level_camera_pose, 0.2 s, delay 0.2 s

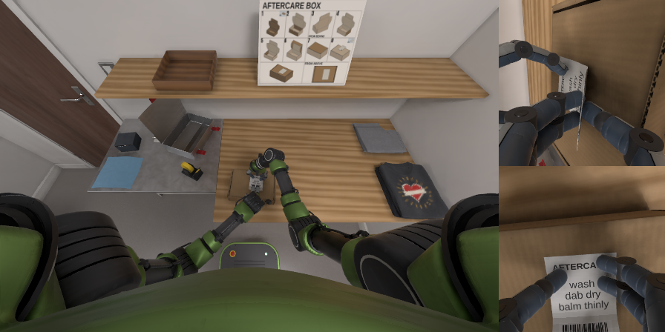R 44 866 424, 0 100 0, 100 0 -10, 29, tips 0 -23 146, 12 23 147, -12 22 147. L 33 859 343, 9 60 79, -7 80 -60, 0, tips 0 7 145, 12 -6 146, -12 -7 146. Base. Head 0 60. Camera 966, 0 87 50, 100 0 0
R511717356500600500600500490029t500500500i500500500m500500500 L508715336509560579493580440000t500500500i500500500m500500500 B500500500 E500500

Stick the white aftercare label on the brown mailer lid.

R511718356500600500600500490029i500501500 Lt500492497i500509496m500508496 E499500
